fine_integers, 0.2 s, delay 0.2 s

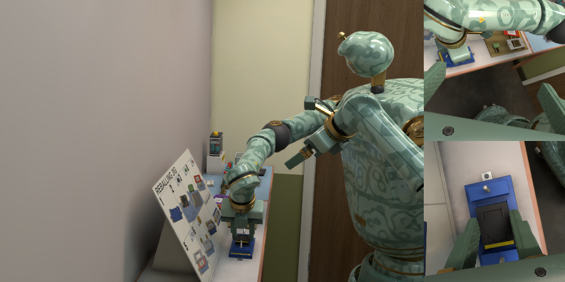R 542 35 753, -16 -39 -91, -93 37 1, 36. L 438 181 1025, 24 -76 -60, -79 -52 34, 110. Camera 911 1238 1307, -22 -95 -22, -98 22 2
54205,3496,75257,15554,-22794,3343,3613,43791,18081,102533,21364,-9380,7687,11000

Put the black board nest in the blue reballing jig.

54306,3425,73891,15477,-22875,3476,3141,43797,18080,102527,21364,-9386,7694,11000
